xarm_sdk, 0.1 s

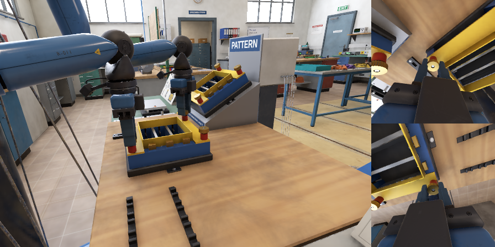R 306 -34 105, 0 0 -100, 7 -100 0, 28. L 470 194 105, 0 0 -100, -61 -79 0, 29. Base. Camera 410 -526 313, 8 94 -34, 99 -10 -4
right.set_servo_cartesian([305.7, -33.7, 105.1, -179.9, -0.2, 4.1])
right.set_gripper_position(256)
left.set_servo_cartesian([469.8, 193.6, 105.1, -179.8, 0.2, -37.8])
left.set_gripper_position(259)
base.move(0.0, 0.0, 0.0)

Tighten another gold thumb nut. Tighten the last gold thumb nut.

right.set_servo_cartesian([305.2, -34.4, 104.9, -179.9, -0.2, -24.9])
right.set_gripper_position(3)
left.set_servo_cartesian([470.0, 193.6, 104.8, -180.3, 0.1, -67.3])
left.set_gripper_position(3)
